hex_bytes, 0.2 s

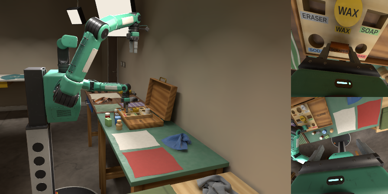R -81 43 1478, 0 100 0, 29 0 -96, 110. L -162 587 1896, 0 100 0, 36 0 -93, 59. Base. Camera 648, 1 24 97, 100 -3 0

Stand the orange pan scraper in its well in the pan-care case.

80080080080080080000080080080080080080052F800800800
